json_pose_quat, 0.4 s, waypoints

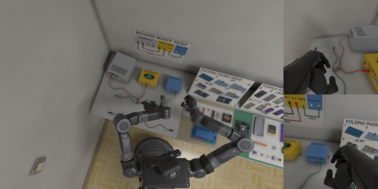R 524 -166 218, 25 43 -87, 87 -50 0, 9, tips 18 30 106, 18 64 108, 6 43 74, -10 40 66, -21 39 60. L 525 96 178, 50 1 -87, 1 -100 -1, 14, tips 17 -26 107, 17 -67 108, 7 -43 74, -10 -40 66, -22 -39 60. Base. Camera 251 152 1416, 26 0 -97, 1 -100 0
{"right": {"position": [0.524, -0.166, 0.218], "rotation": [0.130, -0.837, -0.483, -0.221], "gripper": 0.009, "thumb": [0.018, 0.030, 0.106], "index": [0.018, 0.064, 0.108], "middle": [0.006, 0.043, 0.074], "ring": [-0.010, 0.040, 0.066], "little": [-0.021, 0.039, 0.060]}, "left": {"position": [0.525, 0.096, 0.178], "rotation": [0.004, -0.966, -0.002, -0.259], "gripper": 0.014, "thumb": [0.017, -0.026, 0.107], "index": [0.017, -0.067, 0.108], "middle": [0.007, -0.043, 0.074], "ring": [-0.010, -0.040, 0.066], "little": [-0.022, -0.039, 0.060]}, "base": [0.000, 0.000, 0.000]}

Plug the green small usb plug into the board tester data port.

{"right": {"position": [0.524, -0.165, 0.218], "thumb": [0.017, 0.030, 0.106], "middle": [0.006, 0.043, 0.073], "ring": [-0.010, 0.041, 0.066]}, "left": {"position": [0.525, 0.097, 0.178], "ring": [-0.010, -0.041, 0.065], "little": [-0.021, -0.039, 0.060]}, "base": [-0.007, 0.058, 0.238]}
